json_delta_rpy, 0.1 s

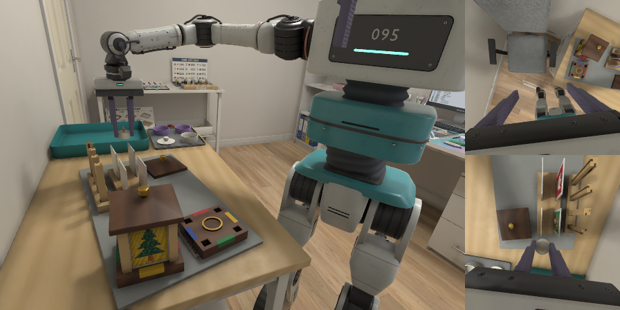R 340 -633 141, 1 -1 -100, 88 -47 1, 34. L 436 60 442, 0 0 -100, 0 -100 0, 128. Base. Camera 785 76 428, -76 -50 -40, -57 82 7

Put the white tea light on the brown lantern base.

{"right": {"position": {"x": 3.4, "y": 22.9, "z": 12.7}, "grip": 0.19}}
